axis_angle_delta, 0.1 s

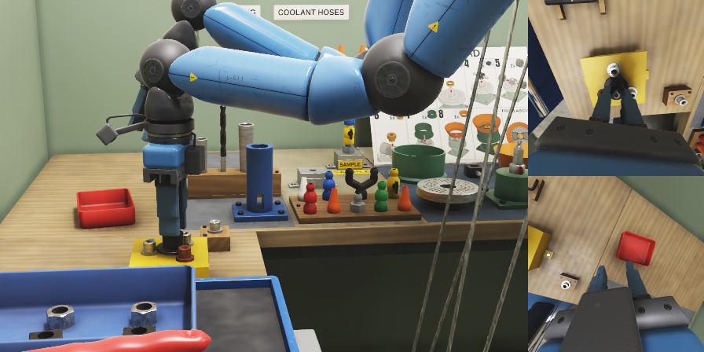R 531 -325 185, 40 -9 -91, 47 -83 29, 36. L 506 -82 96, 0 0 -100, -39 -92 0, 21. Base. Camera 576 906 438, -19 -94 -27, -98 20 0

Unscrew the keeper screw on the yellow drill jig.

right position: 0.0 0.0 0.0
left position: 0.0 0.0 0.1; rotation: -0.63 -0.77 0.06 0.1; gripper: 0.0
base: 0.0 0.0 0.0
